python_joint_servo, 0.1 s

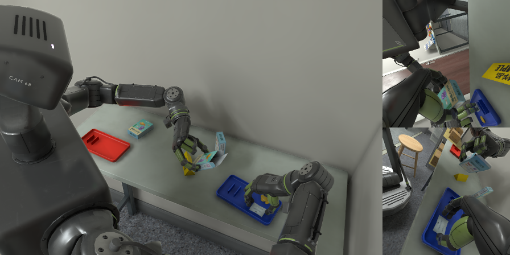R joints 58 28 -52 68 94 -90 -79, 507 -131 24, -1 2 -100, -33 94 2, 41, tips 15 19 124, 24 75 126, 6 75 126, -10 40 66, -21 39 60. L joints 52 47 -61 99 130 -65 -150, 422 53 111, 36 -82 -44, 92 40 1, 51, tips 15 -14 124, 24 -80 125, 6 -80 125, -10 -43 56, -22 -42 51. Torso joints 380. Base. Camera 40 -445 773, 43 63 -65, 83 -56 1
right.servo_j([1.010, 0.484, -0.913, 1.181, 1.632, -1.570, -1.376])
right.gripper.move(0.041)
right.move_thumb(0.015, 0.019, 0.124)
right.move_index(0.024, 0.075, 0.126)
right.move_middle(0.006, 0.075, 0.126)
right.move_ring(-0.010, 0.040, 0.066)
right.move_little(-0.021, 0.039, 0.060)
left.servo_j([0.909, 0.827, -1.062, 1.732, 2.276, -1.133, -2.615])
left.gripper.move(0.051)
left.move_thumb(0.015, -0.014, 0.124)
left.move_index(0.024, -0.080, 0.125)
left.move_middle(0.006, -0.080, 0.125)
left.move_ring(-0.010, -0.043, 0.056)
left.move_little(-0.022, -0.042, 0.051)
torso.move(0.380)
base.move(0.000, 0.000, 0.000)

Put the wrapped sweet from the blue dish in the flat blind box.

right.servo_j([1.001, 0.481, -0.915, 1.174, 1.627, -1.561, -1.385])
right.move_index(0.024, 0.074, 0.126)
right.move_ring(-0.010, 0.041, 0.067)
left.gripper.move(0.037)
left.move_thumb(0.016, -0.031, 0.122)
left.move_index(0.023, -0.073, 0.125)
left.move_middle(0.005, -0.071, 0.124)
